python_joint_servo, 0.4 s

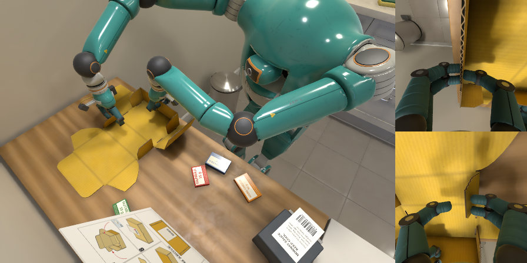R joints 112 56 -108 68 -62 66 -76, 607 -245 42, -2 8 -100, 24 -97 -8, 31, tips 0 -25 129, 12 23 130, -12 24 130. L joints 92 5 -56 72 -111 84 93, 431 -217 47, -5 -32 -95, 97 22 -12, 0, tips 0 10 128, 12 -5 130, -12 -5 130. Torso joints 428. Base. Camera 645 347 655, -34 -49 -80, -83 56 1
right.servo_j([1.950, 0.970, -1.880, 1.186, -1.090, 1.150, -1.330])
right.gripper.move(0.031)
right.move_thumb(0.000, -0.025, 0.129)
right.move_index(0.012, 0.023, 0.130)
right.move_middle(-0.012, 0.024, 0.130)
left.servo_j([1.601, 0.086, -0.983, 1.258, -1.943, 1.465, 1.618])
left.gripper.move(0.000)
left.move_thumb(0.000, 0.010, 0.128)
left.move_index(0.012, -0.005, 0.130)
left.move_middle(-0.012, -0.005, 0.130)
torso.move(0.428)
base.move(0.000, 0.000, 0.000)

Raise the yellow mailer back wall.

right.servo_j([1.951, 0.927, -1.911, 1.092, -1.115, 1.243, -1.358])
right.gripper.move(0.020)
right.move_thumb(0.000, -0.020, 0.130)
right.move_index(0.012, 0.016, 0.131)
right.move_middle(-0.012, 0.016, 0.131)
left.servo_j([1.593, 0.082, -0.988, 1.248, -1.942, 1.461, 1.610])
left.move_thumb(0.000, -0.006, 0.118)
left.move_index(0.012, 0.007, 0.123)
left.move_middle(-0.012, 0.008, 0.122)
